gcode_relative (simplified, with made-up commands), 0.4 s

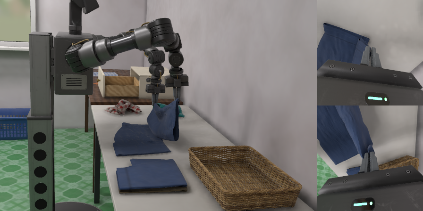R 543 -190 260, 12 7 -99, 99 -9 11, 4. L 522 215 134, 0 1 -100, 99 13 0, 6. Base. Camera 51 -1882 666, 22 94 -24, 97 -22 6

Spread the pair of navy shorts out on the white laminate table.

T1 G91 G1 X23.2 Y2.6 Z-0.5 A0.1 B0.2 C-2.0 S0.7
T2 G91 G1 X15.8 Y-0.4 Z-3.2 A0.0 B0.0 C0.0 S7.4
